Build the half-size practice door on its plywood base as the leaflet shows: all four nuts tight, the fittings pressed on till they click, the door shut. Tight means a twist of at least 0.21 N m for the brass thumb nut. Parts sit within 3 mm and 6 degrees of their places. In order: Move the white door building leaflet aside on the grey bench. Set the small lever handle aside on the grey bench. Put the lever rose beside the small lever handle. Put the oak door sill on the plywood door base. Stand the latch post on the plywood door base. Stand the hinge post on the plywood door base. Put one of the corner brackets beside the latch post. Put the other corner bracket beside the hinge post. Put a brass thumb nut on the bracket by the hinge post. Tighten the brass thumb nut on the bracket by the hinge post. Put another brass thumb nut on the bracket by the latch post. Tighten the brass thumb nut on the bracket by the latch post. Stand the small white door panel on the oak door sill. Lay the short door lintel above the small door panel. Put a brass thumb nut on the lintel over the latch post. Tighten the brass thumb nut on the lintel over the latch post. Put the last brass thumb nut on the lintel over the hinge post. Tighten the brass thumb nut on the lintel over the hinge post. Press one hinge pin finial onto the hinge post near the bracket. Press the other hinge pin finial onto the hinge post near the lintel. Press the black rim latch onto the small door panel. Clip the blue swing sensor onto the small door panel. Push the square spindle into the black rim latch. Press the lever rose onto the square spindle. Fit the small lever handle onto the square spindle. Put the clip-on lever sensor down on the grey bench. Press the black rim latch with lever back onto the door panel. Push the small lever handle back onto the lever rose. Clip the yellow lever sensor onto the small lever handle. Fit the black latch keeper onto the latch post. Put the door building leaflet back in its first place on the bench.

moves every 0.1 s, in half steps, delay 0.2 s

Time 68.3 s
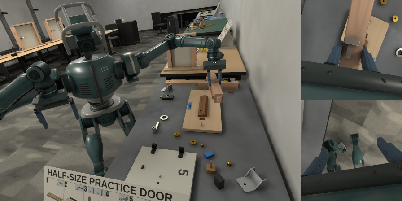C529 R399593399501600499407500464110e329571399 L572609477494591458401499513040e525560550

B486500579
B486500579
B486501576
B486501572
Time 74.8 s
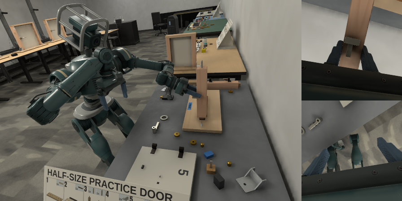C529 R448593426501600500440500420110e392571388 L551614461587542475528501596040e514602548

hold
L498508501
L498518501
L500522500
L500522500
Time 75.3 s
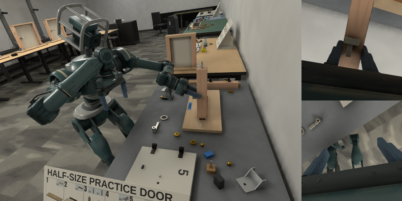C529 R448593426501600500440500420110e392571388 L551615461587542475528501596040e514603549

L498510501
L498502501
hold
hold
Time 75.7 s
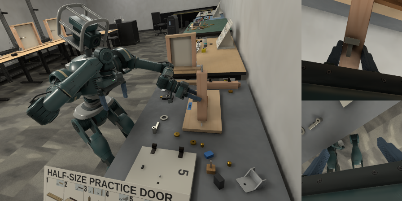C529 R448593426501600500440500420110e392571388 L551619461587542475528501596040e513605549

L498500501501500502516
hold
hold
hold
hold
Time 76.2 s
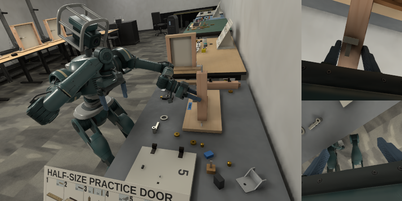C529 R448593426501600500440500420110e392571388 L551619462587542475528501596050e513605549

hold
hold
hold
L486494504
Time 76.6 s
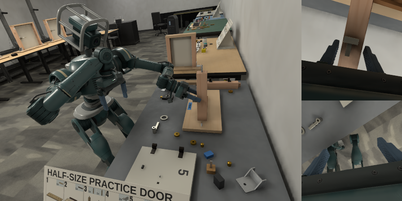C529 R448593426501600500440500420110e392571388 L551619462587543475528501596056e513605549

L468486509
L453476518
L448472530498498501508
L463480547482490508500
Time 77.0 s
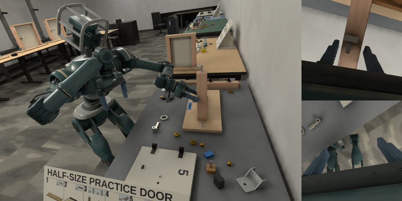C529 R448593426501600500440500420110e392571388 L548618462587543475528501596056e513604549

L486492564463480517500
L506500578453472523500
L516504583451470526500
L520506586451470526500
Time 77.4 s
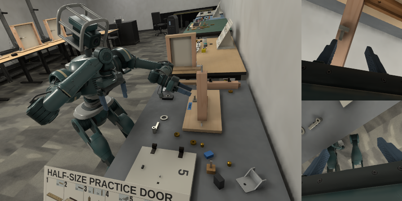C529 R448593426501600500440500420110e392571388 L540613472586544475520515597064e513606556

L521506587450468525500
L521504587450466525500
L521504585451466524500
L525508583454466524500e471474589
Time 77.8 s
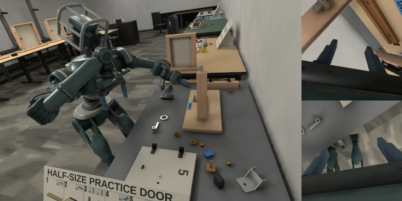C529 R448593426501600500440500420110e392571388 L544614490583551476493552585064e509608575

L528510581454464524500
L531510577454462524500
L533512576454462524500
L538512573454462524500
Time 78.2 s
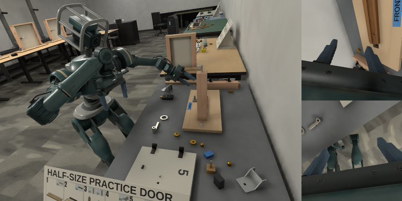C529 R448593426501600500440500420110e392571388 L549616509579557477463574556064e503604594

L542514568456462523500
L546516563456460523500
L551518563456458523500
L554520561457458522500
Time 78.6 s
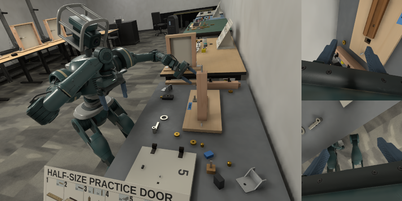C529 R448593426501600500440500420110e392571388 L557619524575563478439578515064e495593608

L558522556457458522500
L561524553459456521500
L564524551459456521500
L568526549459456521500
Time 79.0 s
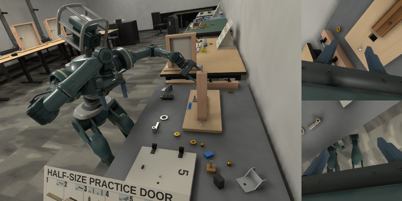C529 R448593426501600500440500420110e392571388 L568623537570568479429564470064e491584613

L569526548462454522500
L569526548464454521500
L568524549463454519500
L564524546464454518500
